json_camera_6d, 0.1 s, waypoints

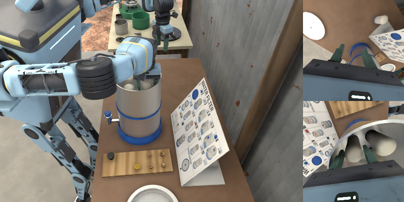R -19 -51 1003, 0 72 70, -100 3 -3, 57. L 52 -277 1150, 1 72 69, 51 60 -62, 55. Base. Camera 962, -1 -72 -69
{"right": {"position": [-0.019, -0.051, 1.003], "rotation": [0.045, 0.695, -0.718, -0.999, 0.034, -0.029], "gripper": 0.057}, "left": {"position": [0.052, -0.277, 1.150], "rotation": [0.861, -0.357, 0.362, 0.508, 0.596, -0.621], "gripper": 0.055}, "base": [0.000, 0.000, 0.000]}

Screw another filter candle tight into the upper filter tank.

{"right": {"position": [-0.019, -0.052, 1.003], "rotation": [0.140, 0.691, -0.709, -0.990, 0.101, -0.098], "gripper": 0.055}, "left": {"position": [0.052, -0.276, 1.150], "rotation": [0.861, -0.357, 0.362, 0.508, 0.596, -0.621], "gripper": 0.055}, "base": [0.000, 0.000, 0.000]}
